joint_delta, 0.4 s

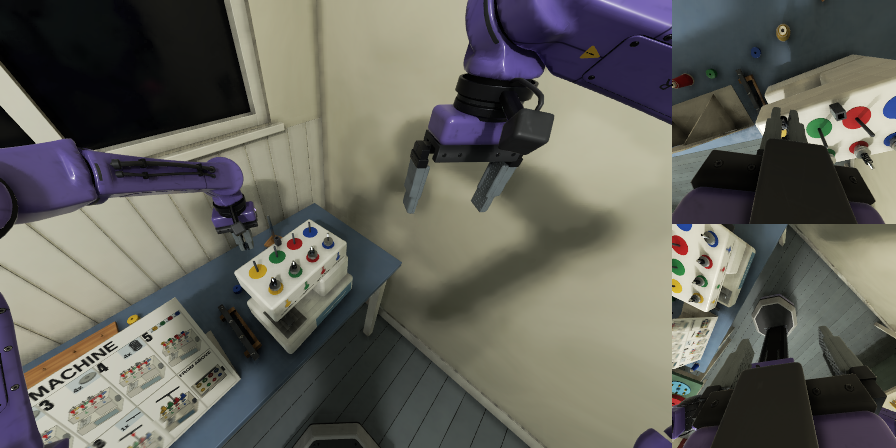R joints 152 41 69 98 7 -135 105, 389 -169 1267, 0 0 -100, 0 -100 0, 94. L joints 141 17 19 88 -10 -70 55, 557 235 1001, 0 0 -100, 27 -96 -1, 12. Torso joints 744. Base. Camera 133 -2 1465, 73 -2 -68, -3 -100 0

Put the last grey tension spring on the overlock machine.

R499501501502498502499500 L455353561357623411667488 T501 B500500500
